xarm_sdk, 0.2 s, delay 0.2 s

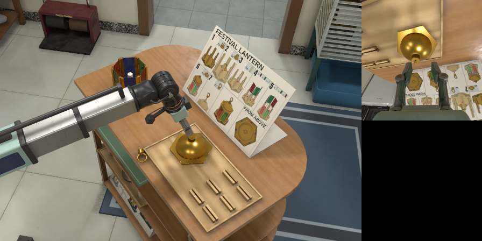R 501 -668 947, 18 -28 -94, 85 53 0, 46. Camera -423 -776 2028, 66 9 -75, 16 -99 2
arm.set_servo_cartesian([501.2, -667.5, 947.2, 179.9, 19.4, 122.0])
arm.set_gripper_position(407)

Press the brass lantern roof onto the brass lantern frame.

arm.set_servo_cartesian([487.6, -682.5, 941.1, 180.0, 19.5, 122.6])
